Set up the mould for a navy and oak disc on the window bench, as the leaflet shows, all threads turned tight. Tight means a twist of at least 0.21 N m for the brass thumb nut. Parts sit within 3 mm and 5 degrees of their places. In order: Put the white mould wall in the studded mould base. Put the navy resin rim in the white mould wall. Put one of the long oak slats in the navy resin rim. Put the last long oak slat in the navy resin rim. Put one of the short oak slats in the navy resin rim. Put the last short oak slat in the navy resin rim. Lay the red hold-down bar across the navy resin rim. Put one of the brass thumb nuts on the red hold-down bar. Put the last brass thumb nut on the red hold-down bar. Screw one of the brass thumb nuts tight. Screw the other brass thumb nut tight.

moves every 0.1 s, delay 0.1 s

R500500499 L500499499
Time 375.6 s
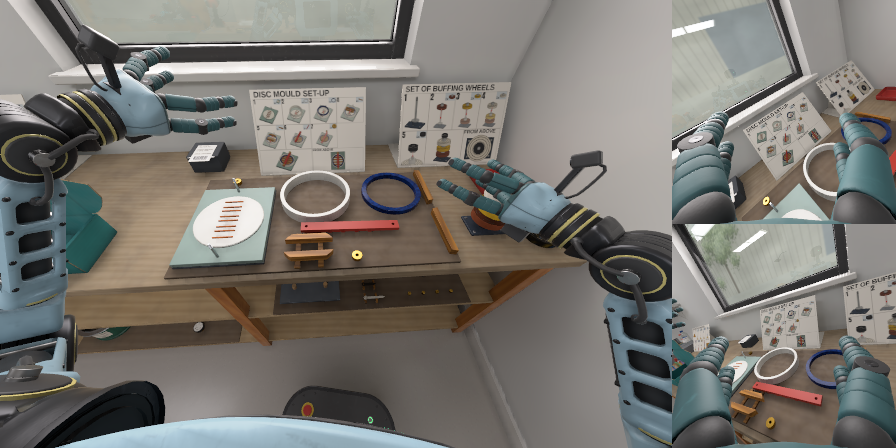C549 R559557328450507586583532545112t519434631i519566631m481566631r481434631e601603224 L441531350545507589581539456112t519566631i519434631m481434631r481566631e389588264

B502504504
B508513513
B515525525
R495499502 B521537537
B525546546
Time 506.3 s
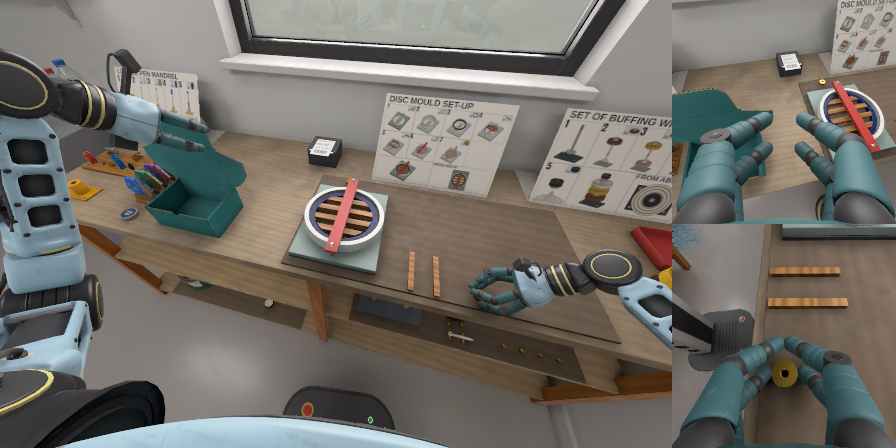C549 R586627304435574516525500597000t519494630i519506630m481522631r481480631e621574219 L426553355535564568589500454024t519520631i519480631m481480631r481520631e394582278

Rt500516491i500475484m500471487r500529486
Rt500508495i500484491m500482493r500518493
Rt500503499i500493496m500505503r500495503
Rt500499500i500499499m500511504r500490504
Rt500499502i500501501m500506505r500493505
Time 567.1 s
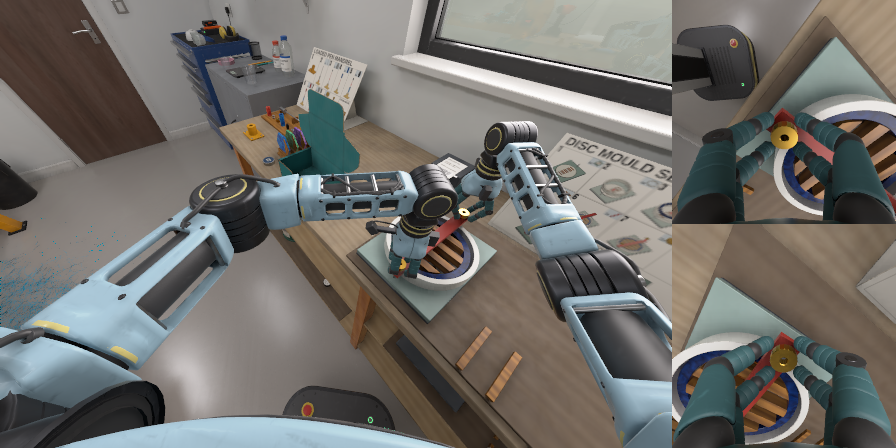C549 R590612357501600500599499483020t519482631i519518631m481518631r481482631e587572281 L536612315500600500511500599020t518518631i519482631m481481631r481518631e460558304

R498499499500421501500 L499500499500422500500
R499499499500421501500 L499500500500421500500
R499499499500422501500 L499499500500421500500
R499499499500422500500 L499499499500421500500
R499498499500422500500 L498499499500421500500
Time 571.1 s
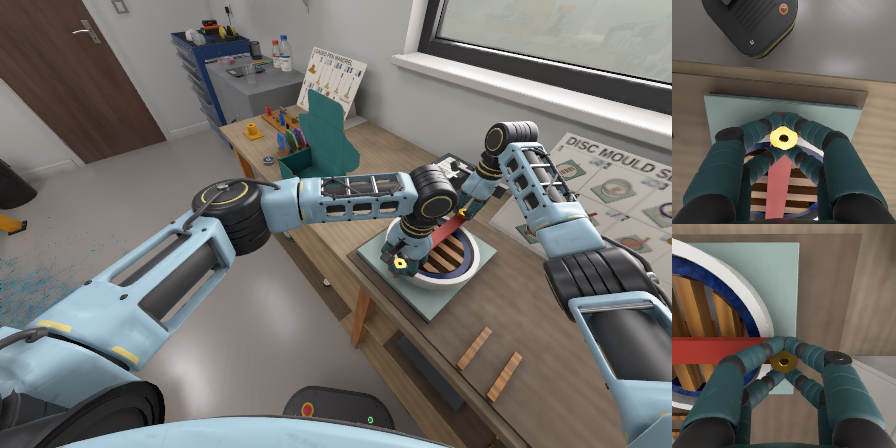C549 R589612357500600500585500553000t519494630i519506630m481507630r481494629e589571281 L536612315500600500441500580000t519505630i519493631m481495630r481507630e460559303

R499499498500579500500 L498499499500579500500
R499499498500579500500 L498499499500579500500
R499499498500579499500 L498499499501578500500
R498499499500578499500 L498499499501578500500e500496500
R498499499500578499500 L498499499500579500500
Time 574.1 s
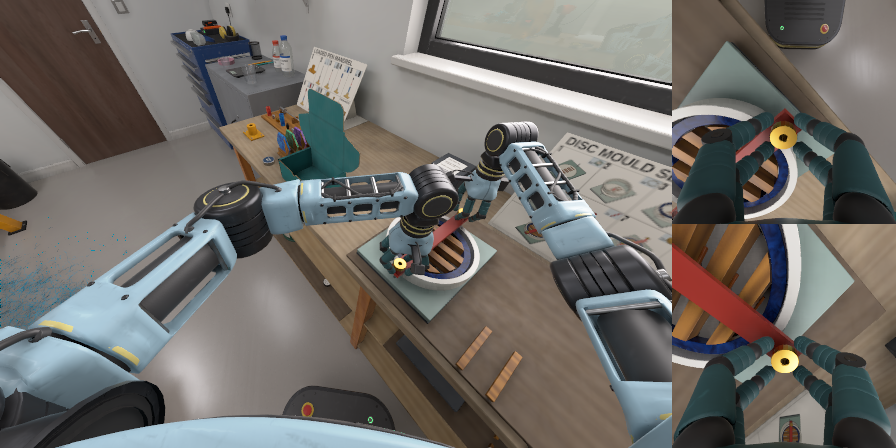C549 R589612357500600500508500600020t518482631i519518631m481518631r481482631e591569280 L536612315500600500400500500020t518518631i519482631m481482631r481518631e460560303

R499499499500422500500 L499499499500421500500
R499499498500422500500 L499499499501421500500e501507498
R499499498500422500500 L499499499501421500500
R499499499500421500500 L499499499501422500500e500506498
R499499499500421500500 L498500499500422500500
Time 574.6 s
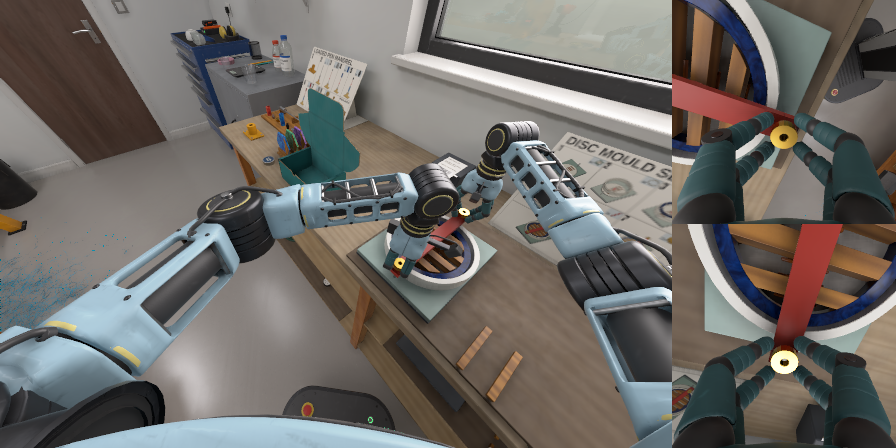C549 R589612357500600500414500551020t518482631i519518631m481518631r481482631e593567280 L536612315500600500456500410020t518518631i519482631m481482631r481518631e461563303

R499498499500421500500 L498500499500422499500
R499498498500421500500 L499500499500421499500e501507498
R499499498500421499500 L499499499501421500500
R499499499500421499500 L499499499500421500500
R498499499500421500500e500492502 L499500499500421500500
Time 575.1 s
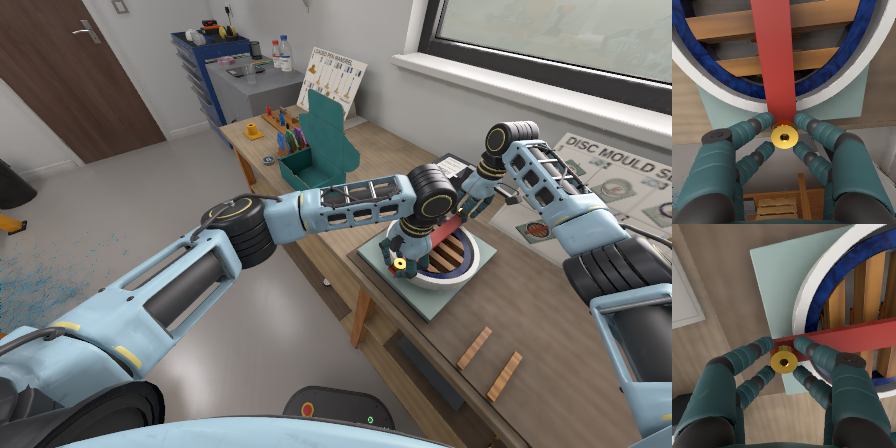C549 R590612356500600500417500445020t518482631i519518631m481518631r481482631e594565280 L536612315500600500562500421020t518518631i519482631m481482631r481518631e461566302

R498499499500434500500t500505500i500495500m500496500r500505500 L499500499500434500500t500495500i500505500m500505500r500495500
R498499498500458500500 L499500499500457500500
R499498499501493500500t500505500i500495500m500496500r500505500 L499499499501493500500m500505500r500495500
R499499499501530500500t500505500i500495500m500496500r500505500 L498499499501530500500t500495500i500505500m500505500r500495500
R499499499500557500500t500505500i500495500m500496500r500505500 L498499499500558500500t500495500i500505500m500505500r500495500e499489504
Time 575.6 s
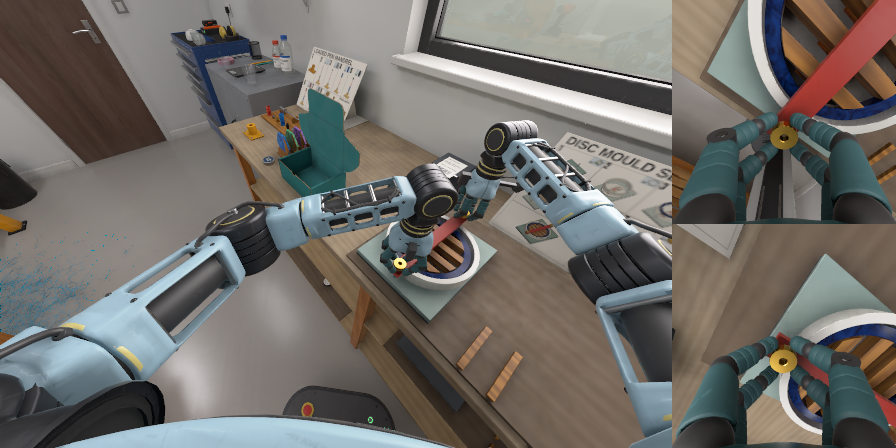C549 R589612357500600500466500406011t518487631i519514631m481514631r481487631e594563280 L536612315500600500596500473011t518513631i519486631m481486631r481514631e462569301

R499499498500572500500t500505500i500495500m500496500r500505500 L498499499500572500500i500505500m500505500r500495500
R499499498500577500500t500505500i500495500m500496500r500505500 L499499499500577500500t500495500i500505500m500505500r500495500
R499499498500578500500t500501500i500495500m500496500r500505500 L499499499500578500500t500495500i500505500m500500499r500500499
R498500498500579500500t500501500m500499500r500504500 L499500498500579500500t500495500i500501500m500499500
R498500498500579500500t500505498i500493497m500494498r500507497e496502502 L498500499500579500500t500496498i500506497m500507497r500493497e499490503
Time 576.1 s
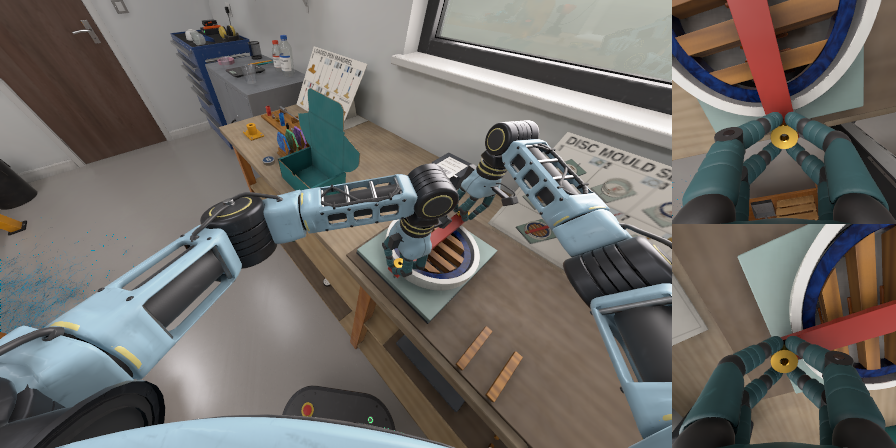C549 R589612357500600500402500478002t519491632i519509632m481510631r481491632e594565280 L536612315500600500529500404001t519508632i519491632m481489631r481511631e461566302

R499500498500579500500t500510495i500488493m500489494r500512493 L498500499500579500500t500494496i500512494m500514495r500486495
R499500498500579500500t500512494i500484491m500485492r500517491 L498500500500579500500t499491494i500517491m500519491r500482492
R498499499500579500500 L498499499500579500500m500517492
R499498499500579500500m500486494r500514493 L498499499500579500500t499493496r500486493
R499498499500579500500r500513494 L498499499500578500500m500513493e500491502
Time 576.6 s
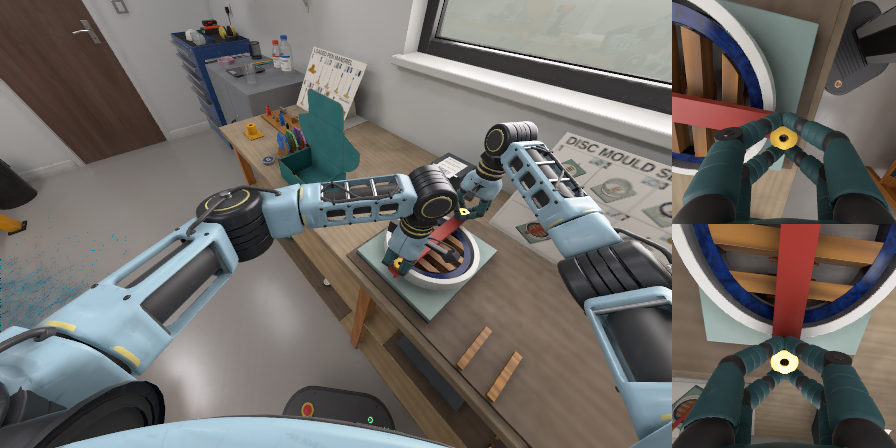C549 R589612357500600500438500578000t519494630i519506630m481508630r481495630e592567280 L536612315500600500426500433000t519505629i519493630m481494630r481507630e460562303

R499498498500579500500m500487494 L499499499500578500500
R499498498500579500500 L499499499500579500500
R499499498500579500500 L499499499500579500500
R499499498501579500500e496503503 L498499499500579500500
R499499498500579499500 L498499499500579500500
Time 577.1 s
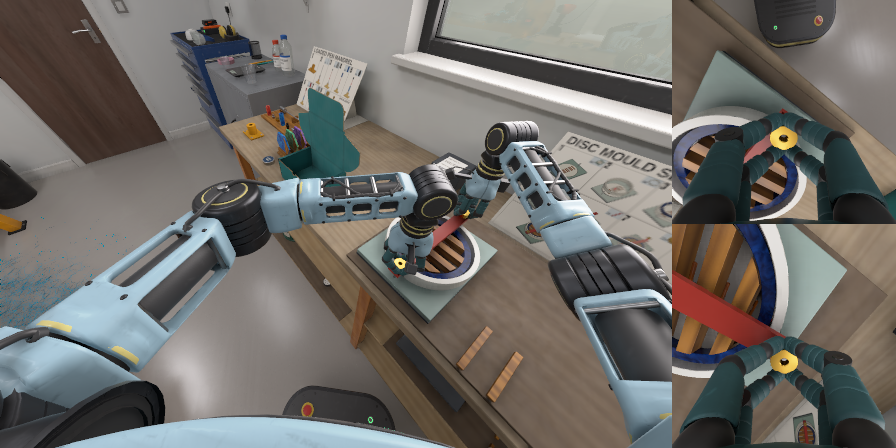C549 R589612356500600500544500590000t519494630i519506630m481507630r481495630e590569281 L536612315500600500407500537000t519505629i519493630m481494630r481506630e460560303

R499498499500579499500 L498499499500579501500
R499498498500579500500 L498499499500579500500e502492501
R499498498501578500500 L498499499500579500500
R499499498501578499500 L498499499500579500500
R499499498500579499500 L498498499501579500500
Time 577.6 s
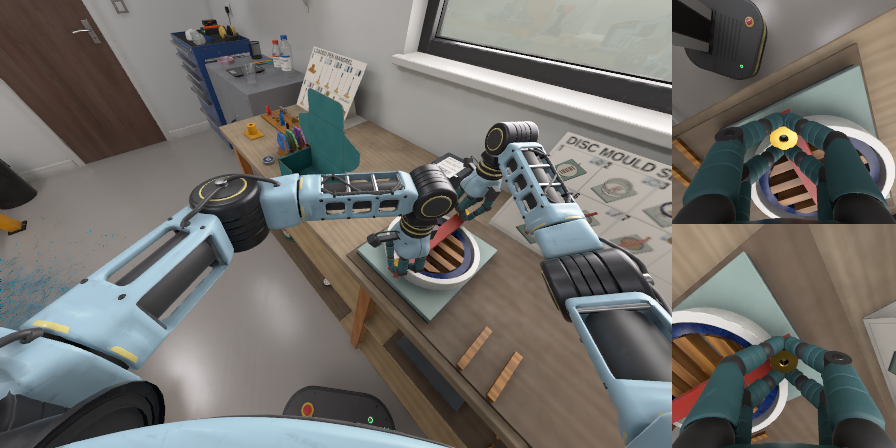C549 R589612357500600500600500500000t519494630i519506630m481507630r481495630e588571281 L536612315500600500492500600000t519505629i519493630m481494630r481506630e460557304

R499499498500579499500 L498499499501578500500
R499498498500579500500 L498499499500578500500
R499498498500579500500e492501503 L498499499500579500500e501495501
R499498499500566500500t499508496i500488494m500490495r500510494 L498499499500566500500t499495497i500512494m500511494r500488494
R499498498500543499500t499500499i500497498m500499499r500501498 L498499499501543500500t500502500i500503498m500502498r500497498
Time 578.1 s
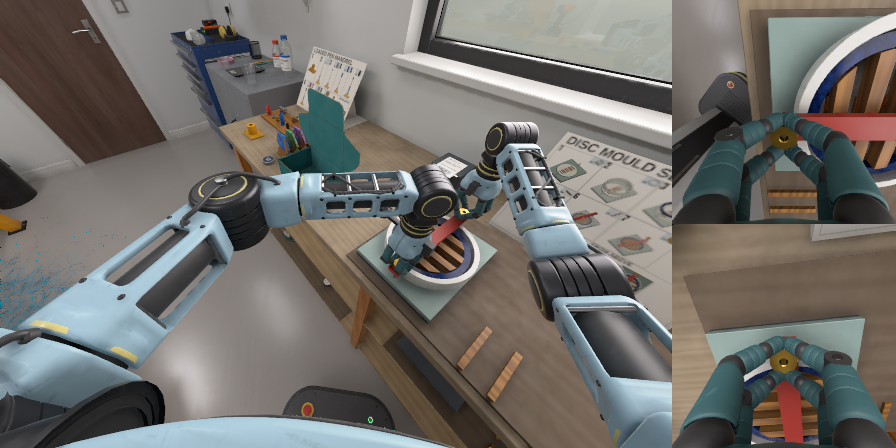C549 R589612356499600500544500410000t519494630i519506630m481506629r481496630e585574281 L536612315500600499586500551000t519505629i519493630m481494630r481507630e460556304

Rt499491500i500508500m500508501r500490500 Lt500510501i500493500m500491500r500508500
Rt499488501i500512501m500512502r500487501 Lt500512502i500489501m500488501r500511501
R499498499500502500500t499488501i500513501m500513501r500486501 L499498499500502500500t499512502i500488501m500487502r500512501
Ri500511501m500509501r500488501 Lt499508501i500491501m500489502r500509501
Rt500498500i500504500m500503500r500494500 Lt500502500i500496500m500496501r500503500
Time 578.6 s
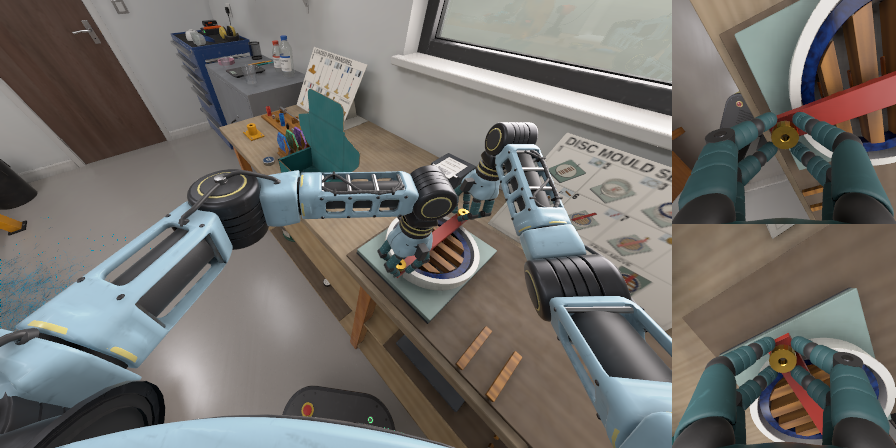C549 R590612357500600500518500402019t518482631i519517631m481517631r481483631e584575282 L536612315500600500597500526018t519518631i519483631m481484631r481517631e460556304

Ri500501500r500499500 Li500499500
R498499498500495500500i500498500r500502500 L499500499500496500500i500501500m500501500r500499500
R498499498500475500500t500501500 L498500499500475500500t500499500
R499499498500451500500 L498500499500451500500m500501500
R499499499500433500500 L499499499500433500500
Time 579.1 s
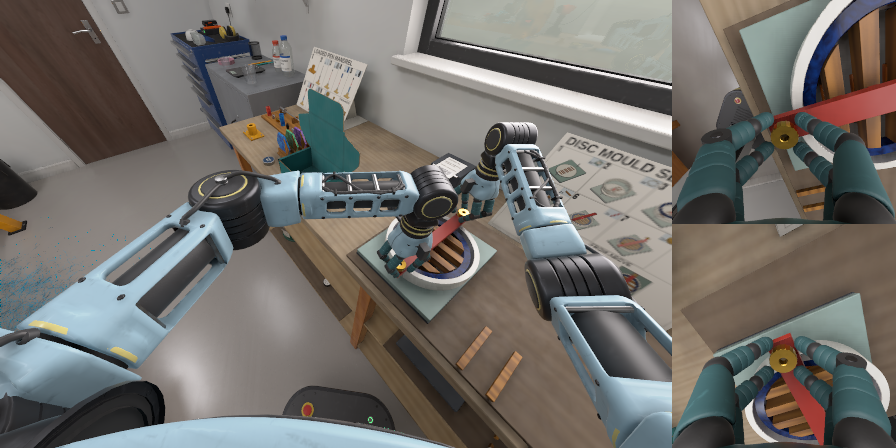C549 R589612357500600500532500405021t518481631i519518631m481519631r481481631e584575282 L536612315499600500592501539021t519518631i519482631m481481631r481518631e460556304

R499499499500425500500r500501500 L499499499501425500500e501501500
R499499499500422500500 L499499499500422500500
R499499498500421500500e508492499 L499499499500421500500
R499499498500421500500 L499499499500421500500
R499499498500421501500 L499500499500422500500
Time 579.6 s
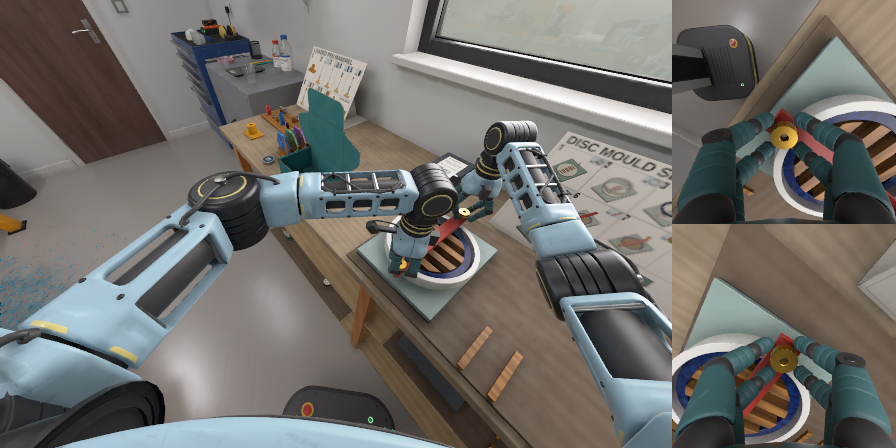C549 R589612357501600500598499482020t518482631i519518631m481518631r481482631e587572282 L536612315500600500511500599020t519518631i519482631m481482631r481518631e460556304

R499499499500422501500 L499500499500422500500
R499498499500422501500 L499500499500421500500
R499499499500422500500 L499499499500421500500e501505499
R499499499500421500500 L498500499500421500500
R499499498500421500500 L498499499500422500500
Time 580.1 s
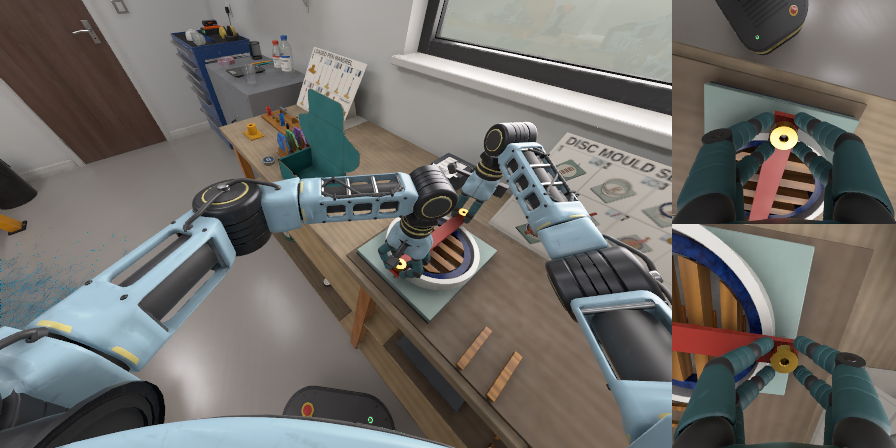C549 R589612357500600500559500580020t518482631i519518631m481518631r481482631e590570281 L536612315500600500415500553020t519518631i519482631m481482631r481518631e460559304

R499498498500421500500 L498499499500421500500
R499499499500421501500 L499499499500421500500e501504499
R499499499500421500500 L499500499500421500500
R499499499500421500500e503491501 L499500499500422500500
R499499498500421500500 L499500499500422500500
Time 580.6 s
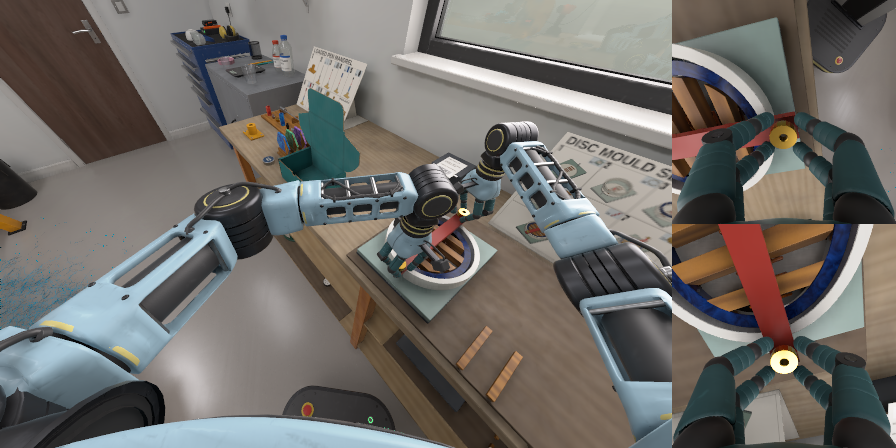C549 R589612357500600500453500588020t518482631i519518631m481518631r481482631e592568280 L536612315500600500415500447020t519518631i519482631m481482631r481518631e460561303

R499499498500421500500 L499499499501421500500
R499499498500422500500 L499499499501421500500
R499498499500422500500 L499499499501421500500e501506498
R499499499500422500500 L499499499500422500500
R499499499500421500500 L499500499500422499500
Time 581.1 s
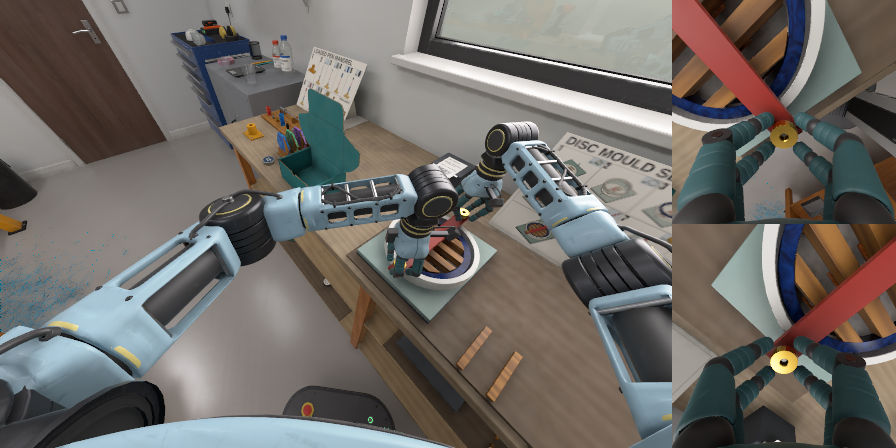C549 R589612357499600500400499497020t518482631i519518631m481518631r481482631e593566280 L536612315500600500510500401020t519518631i519482631m481482631r481518631e461564302

R499499499500421500500 L499500499500421500500
R499498499500421499500 L498500499501421500500
R498499498500425499500t500505500i500495500m500495500r500504500 L499499499501425500500t500495500i500505500m500505500r500496500e503508497
R498499498501445500500 L499499499501446500500
R499499498500473500500t500505500i500495500r500504500 L499499499500473500500t500495500m500505500r500496500
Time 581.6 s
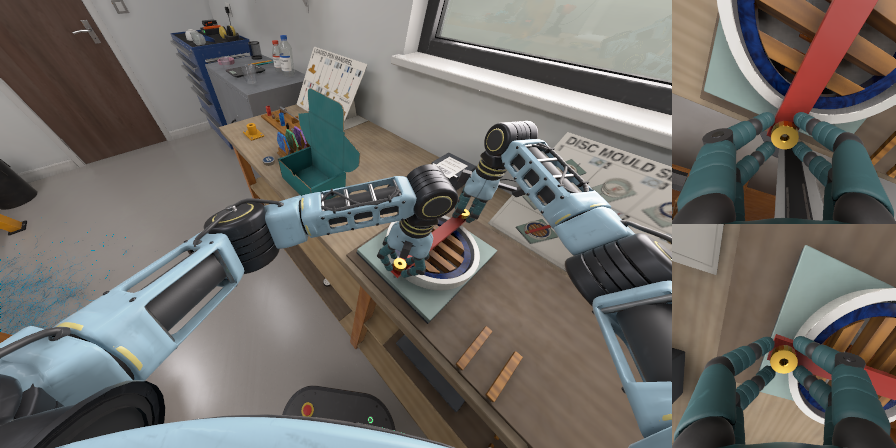C549 R589612357500600499457499410016t518484631i519516631m481517631r481483631e594564280 L536612315500600500593500463016t519516631i519484631m481483631r481517631e461568301

R499499499500512500500t500505500i500495500m500495500r500504500e499496500 L499500499500512500500t500495500i500505500m500505500r500496500
R499499499500545500500t500505500i500495500m500495500r500504500 L499500499500545500500t500495500i500505500m500505500r500496500
R499499499500566500500t500505500i500495500r500504500 L498500499500566500500t500495500i500505500m500505500r500496500
R499499499500576500500t500505500i500495500m500495500r500504500 L498499499500575500500t500495500i500505500m500505500r500496500
R499499498500578500500t500501500i500495500m500495500r500504500 L498499499500578500500t500495500i500502500m500505500r500496500e498488504
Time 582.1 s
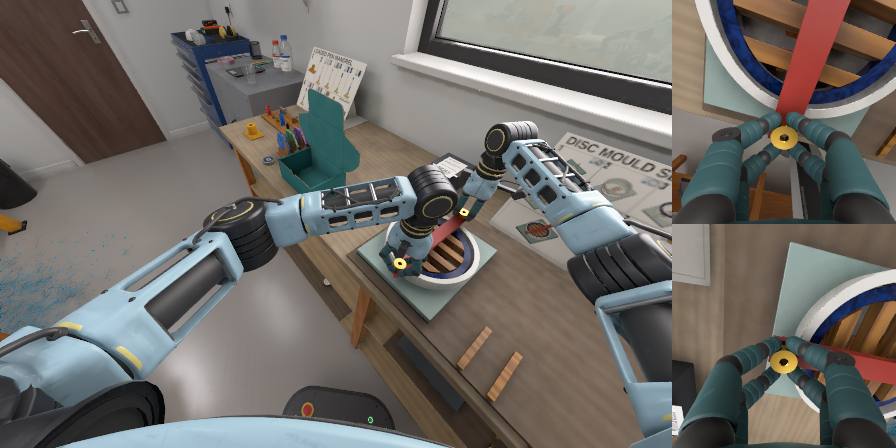C549 R590612357500600500429499430003t518490631i519509631m481511631r481489631e594563280 L536612315500600500575500434003t519509631i519490631m481490631r481511631e461567301

R498499498500579500500i500495500m500500499r500504500 L499499499500579500500i500499500m500505500r500495500
R498500498500579500500m500501499r500505500 L499500499500579500500t499497499i500505498m500505498r500497499
R499500498500579500500 L499500499500579500500t499494497i500512495m500510495r500491496
R499500498500579500500t500504498i500495497m500495498r500504498 L499500499499579500500t499490494i500518492m500516491r500486492
R499500498500579500500t500508497i500489495m500488496r500510495 L498500499499579500500i500517491m500516491r500485492
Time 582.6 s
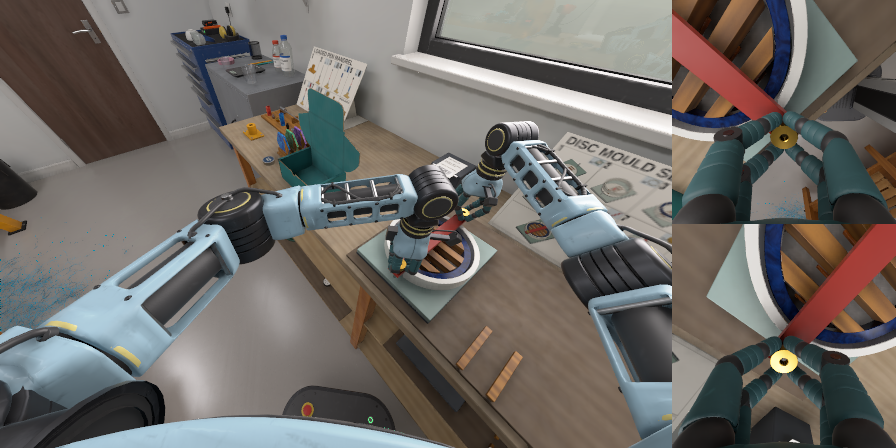C549 R589612357500600500406499533001t518490632i519507632m481511631r481491632e593566280 L536612315500600500473500404000t519506631i519491631m481494631r481508631e461563303

R499500498500579500500t500511495i500483491m500483493r500515492 L498499499500579500500i500516492r500487493e499491502
R499499499500579500500t500511495i500482491m500484493r500516492 L498499499500579500500
R499499498500579500500 L498498499500579500500m500513493
R499499498500579500500i500484492r500513494e495502503 L498498499500579500500
R499499498500579500500 L498499499500579500500
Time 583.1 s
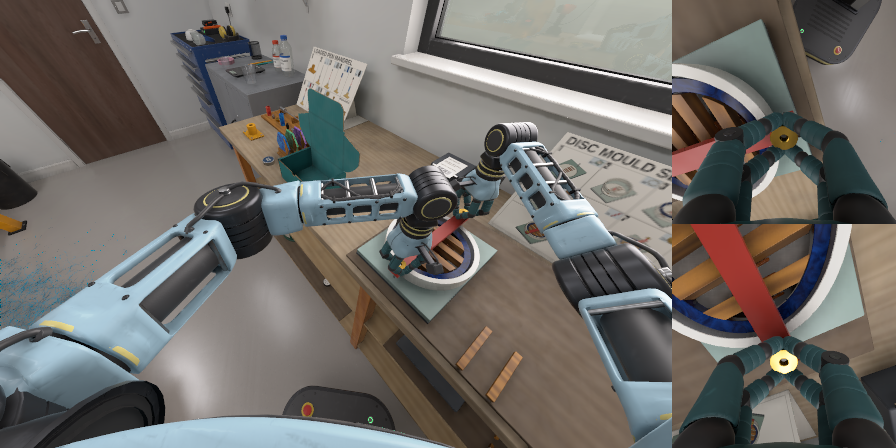C549 R589612357500600500489500599000t519493630i519505631m481507630r481494630e591569280 L536613315500600500402500482000t519504630i519492631m481495630r481507630e460561303

R499499498500579500500r500512494 L498499499500579500500
R499499498500579500500 L498499499500579500500e501493501
R499499498500579500500 L498498499500579500500
R499499498500579500500 L498498499500579500500
R499499498500579499500 L498499499500579500500
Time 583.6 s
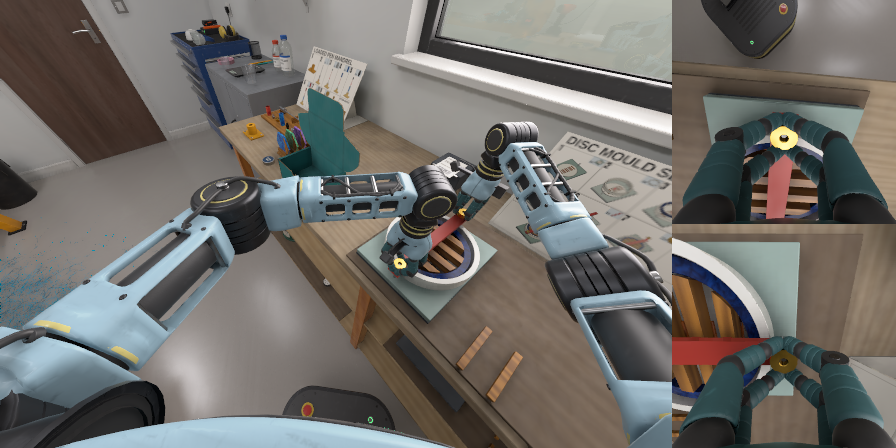C549 R589612357500600500585500553000t519493630i519505631m481507630r481494630e590570281 L536612315500600500441500581000t519504630i519492631m481495630r481507630e460558304

R498499498500579499500 L498499499501579500500
R498499498500579499500e493502503 L498499499501579500500e501494500
R498499498500579500500 L498498499501579500500
R499499498500575500500t500507497i500488494m500490495r500509496 L498498499500575500500i500515493
R499499498500555500500t500502499i500496498m500496499r500503499 L498498499500555500500t499499499i500508496m500504497r500494497
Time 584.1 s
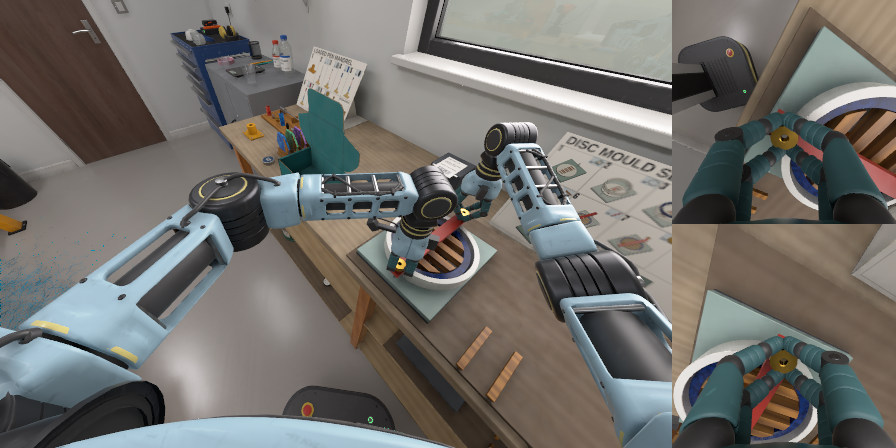C549 R589612357500600500585500447000t519493630i519505631m481507630r481494630e587573281 L536613315500600500547500588000t520504629i519492631m481497629r481509630e460557304

R499499499500529499500t500499500i500501500m500501500r500499500 L498498500500529500500t499512501i500494499m500489501r500506500
R498499499500497499500t500497500i500504500m500503500r500497500 L499498500501498500500t499519502i500485500m500478502r500514501
R498499499500473500500t500496500i500506500m500505500r500494500 L499498500501474500500t499521502i500484500m500475503r500514501
R499499499500459500500t499483500i500522500m500518500r500481500 L498499500500459500500t499519501i500485500m500474502e501499500
R499498499500453500500t499481500i500524499m500521500r500478500 L498500499500453499500t499508500i500493500m500488501r500506500
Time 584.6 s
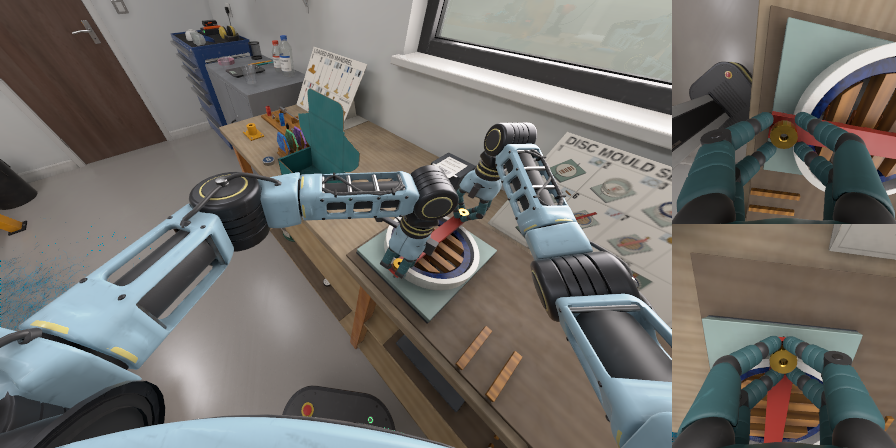C549 R589612357500600500574500433003t519489631i519508631m481511630r481491630e586573282 L536612315499600500562500578026t519521631i519479631m481480631r481521631e460556304

R499498498500452500500t499488500i500522499m500513500r500479500 L499500499500452499500t499502500i500498500m500497500
R499499498500452500500i500507499m500505500r500492500 L500499499500452500500t500498500m500502500
R499499496500452500500t500501500i500499500m500499500r500500501 L502499500500452500500
R500499494500452500500r500504501 L504499500500452500500
R502499492500452500500 L505500502500452500500
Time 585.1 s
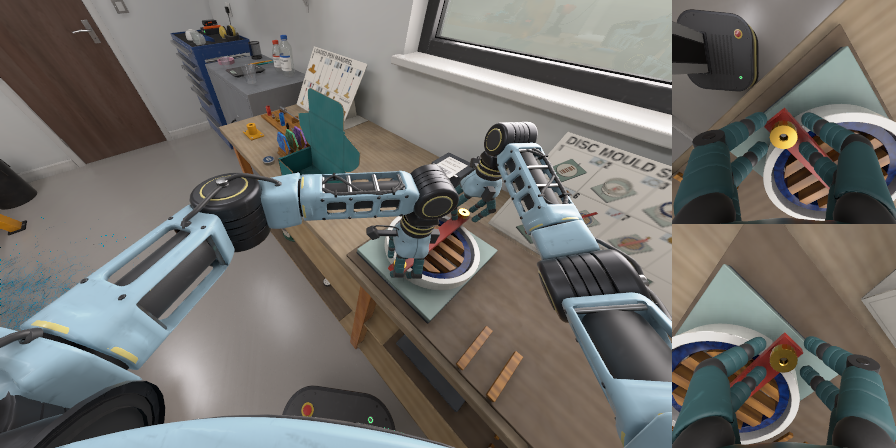C549 R589612356500600500600500495037t518474631i519528630m481526631r481472631e588572281 L537612315500600500499500600035t519525631i519475631m481474631r481525631e461557304

R504499491500452500500e512498493 L505499504500452500500
R505499492500452501500 L504499506500452500500
R507499494500452501500 L503499507500452500500e506500497
R507499497500452501500 L500500507500452500500e505498499
R507499499500455500500 L498500507500455500500e501501499
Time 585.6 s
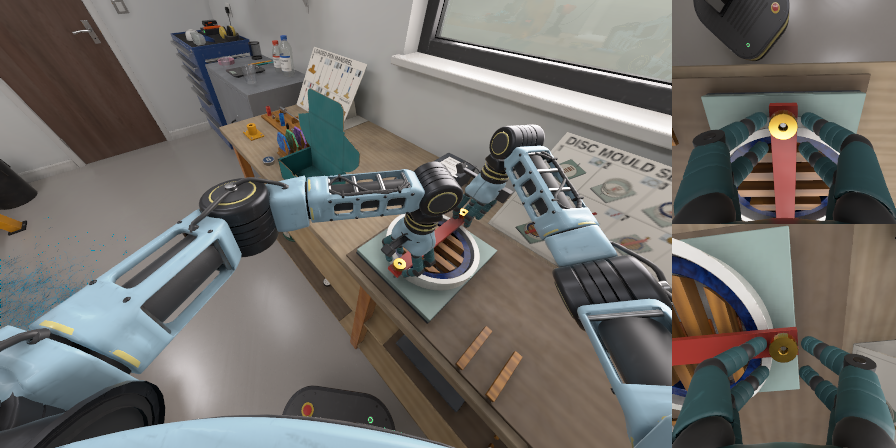C549 R592612354500600500580500559035t518475631i519526631m481525631r481475631e592572278 L539612318500600499436500576034t519525631i519475631m481474631r481525631e463558303

R504499500500468500500 L497500504501467500500e500500500
R502499500500482500500 Le501500500
R500499499 L498499500
hold
hold
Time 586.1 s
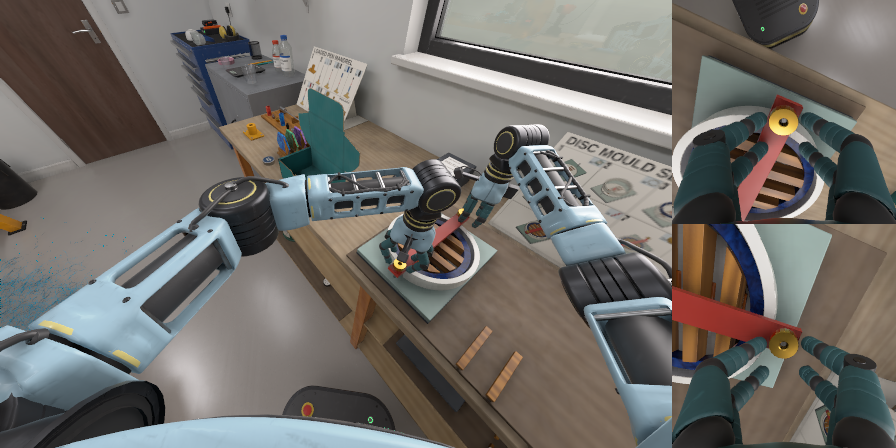C549 R593612354500600500554500584035t518475631i519526631m481525631r481475631e594570278 L538612319499600500413499549034t519525631i519475631m481474631r481525631e464558303

L499499499500500499500
hold
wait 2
Rt500504500i500496500m500496500r500506499 Lt500495500i500505500m500505500r500495500
Rr500506499
Rt500504501r500505500 Lr500495500
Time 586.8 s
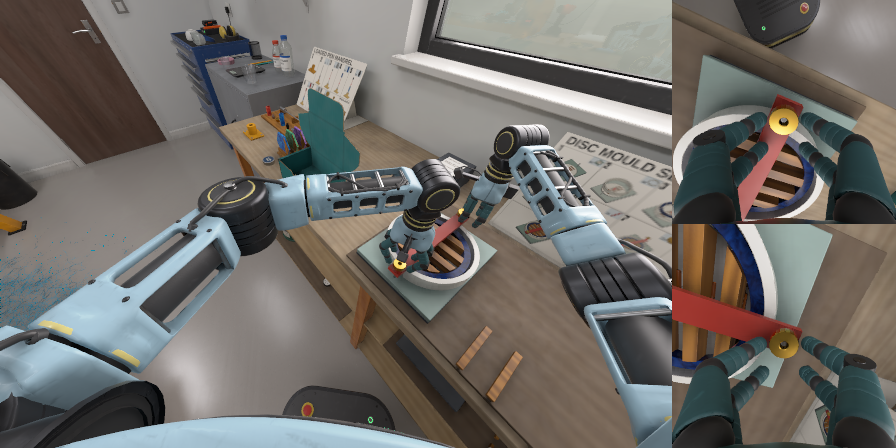C549 R593612354500600500554500584034t518475631i519525631m481525631r481476631e594570278 L538612319500600500413500549033t519525631i519475631m481475631r481525631e463558303

Rt500504500i500496500m500496500r500504500 Lt500495500i500505500m500505500r500495500
Rt500505500m500496500r500504500 Lt499500500i500499500m500505500r500495500
Rt500500499i500501500m500496500r500505500 Lt500501500r500495500
Rm500496500 Lt500501500i500499500m500505500r500495500
Ri500501500m500496500r500504500 Lm500505500r500495500
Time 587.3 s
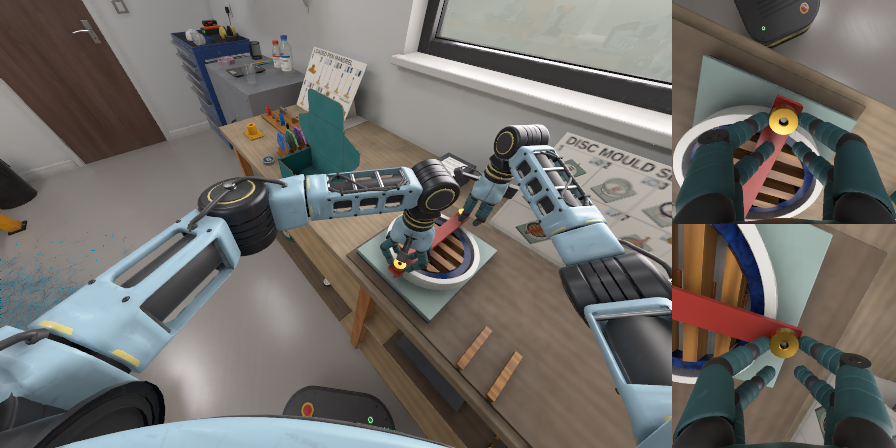C549 R593612354500600500554500584027t518479631i519522631m481519631r481483631e594570278 L538612319500600500413500549027t518521631i519478631m481482631r481517631e463558303

Rm500496500r500504500 Lr500495500
Rm500496500r500504500 Lm500505500r500495500
Rt500499500m500496500r500504500 Lm500505500r500495500
Rm500496500r500504500 Lr500495500
Rm500496500r500504500 Lm500505500r500495500
